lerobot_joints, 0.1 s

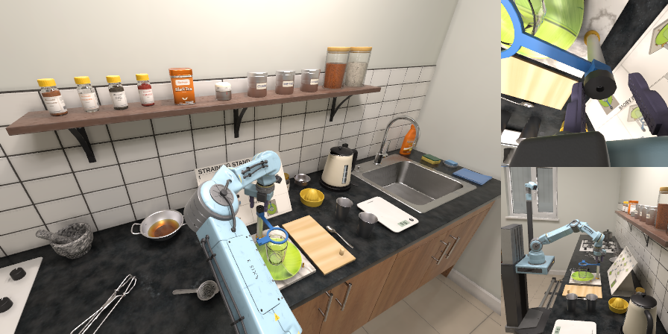R joints -13 61 -70 79 30 93 145, 625 -205 176, 1 -1 -100, 77 64 0, 46. Torso joints 576. Base. Camera 22 144 731, 79 -38 -48, -43 -90 0
{"j1.pos": -13.4, "j2.pos": 61.3, "j3.pos": -70.4, "j4.pos": 78.7, "j5.pos": 29.6, "j6.pos": 93.3, "j7.pos": 145.1, "grip.pos": 64, "t1.pos": 575.8, "forward.pos": 0.0, "left.pos": 0.0, "turn_left.pos": 0.0}

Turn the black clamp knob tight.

{"j1.pos": -13.4, "j2.pos": 60.9, "j3.pos": -70.3, "j4.pos": 78.5, "j5.pos": 29.1, "j6.pos": 93.9, "j7.pos": 144.9, "grip.pos": 64, "t1.pos": 575.9, "forward.pos": 0.0, "left.pos": 0.1, "turn_left.pos": 0.0}
